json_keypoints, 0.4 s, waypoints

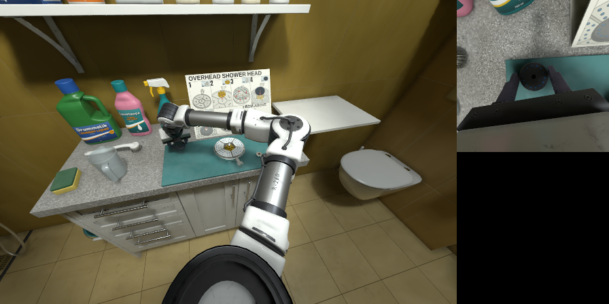R 784 223 44, 42 18 -89, 38 -93 -1, 59. Camera 252 -1 500, 72 -1 -70, -1 -100 0
{"arm": {"points": [732.9, 200.4, 149.9, 768.8, 259.1, 44.0, 798.7, 185.9, 43.1]}}

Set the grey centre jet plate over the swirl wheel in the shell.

{"arm": {"points": [726.7, 127.7, 194.5, 765.8, 180.7, 87.8, 789.9, 112.1, 87.3]}}
